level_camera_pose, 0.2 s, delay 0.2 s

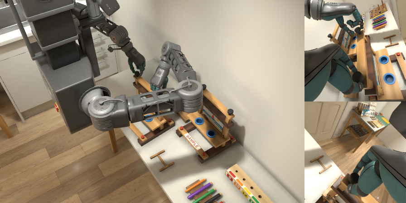R 6 1052 1024, 0 100 -1, -62 0 -78, 17, tips 15 25 124, 15 69 126, 6 44 74, -10 40 66. L -116 1051 1183, 0 100 0, -85 0 53, 15, tips 15 -25 124, 15 -68 126, 6 -43 74, -10 -40 66. Base. Camera 1366, -2 73 68, 100 3 0
R502763506500600499438500422017t500500500i500500500m500500500r500500500 L471763546500600500415500553015t500500500i500500500m500500500r500500500 B500500500

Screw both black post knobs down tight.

R502763506500600499436500423009t500506500i501493499 L471763546500600500417500555000t502476493i504526491m500500498r500500498
